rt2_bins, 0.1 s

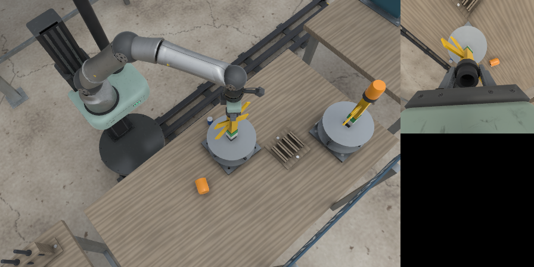R 561 328 1070, 0 0 -100, 77 -63 0, 53. Base. Camera 958 -67 2178, -34 21 -92, 64 76 -7

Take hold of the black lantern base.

0 128 128 128 128 128 128 107 128 128 128
